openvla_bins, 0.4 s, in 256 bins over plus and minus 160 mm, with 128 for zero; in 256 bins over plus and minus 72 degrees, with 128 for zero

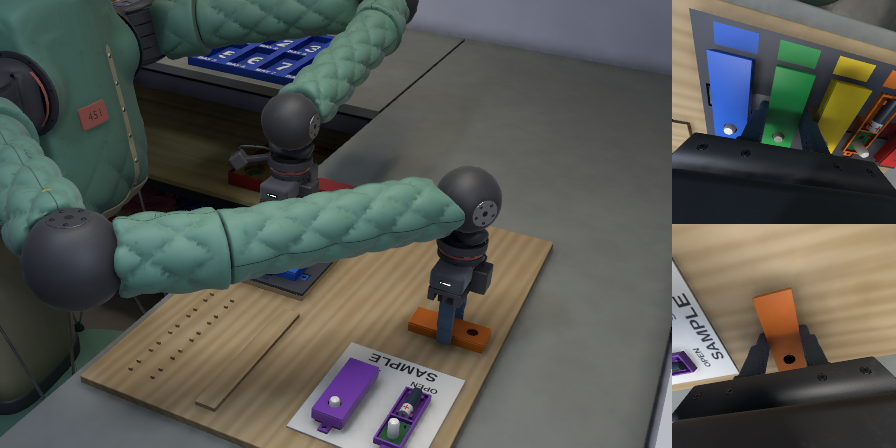R 165 146 1215, -5 86 51, 44 -44 79, 41. L -76 25 1376, -4 87 50, 44 -44 79, 41. Camera 1579, 4 -86 -50

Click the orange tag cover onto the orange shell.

128 129 128 128 128 128 69 129 120 123 128 128 128 119
